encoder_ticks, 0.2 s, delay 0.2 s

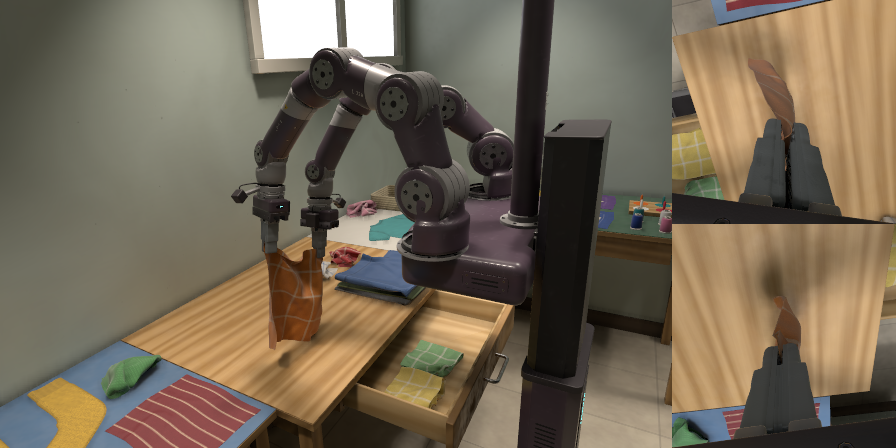R joints -21 45 10 94 20 29 -89, 461 6 1019, -1 17 -98, -100 -6 0, 2. L joints -7 16 43 76 -13 45 -96, 481 177 1097, 4 16 -99, 93 -37 -3, 8. Torso joints 855. Base. Camera -225 917 1485, 53 -78 -32, -84 -54 -7
1806,2555,2164,3120,2271,2382,1031,2,1972,2228,2532,2918,1896,2557,958,8,855,0,0,2048

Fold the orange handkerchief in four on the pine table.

1769,2542,2128,3109,2004,2444,1317,0,1946,2229,2564,2911,1809,2534,1194,5,855,0,0,2048
